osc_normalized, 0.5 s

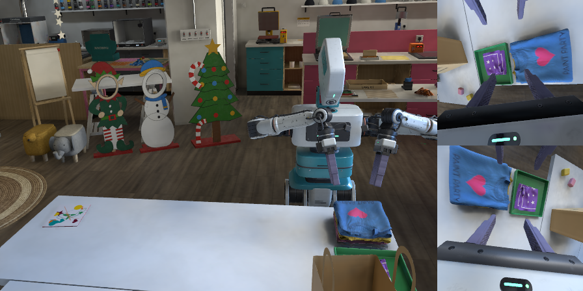R 557 -20 1023, 37 18 -91, 93 -4 37, 74. L 564 128 1023, 35 -22 -91, -93 4 -37, 75. Base. Camera 2014 -257 1725, -93 -13 -35, -13 99 -4

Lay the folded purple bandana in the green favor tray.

[-0.476, -0.134, 0.091, -0.045, 0.023, -0.019, -0.32, -0.473, -0.003, 0.087, 0.051, 0.014, 0.020, -0.33, 0.000, 0.000, 0.000]
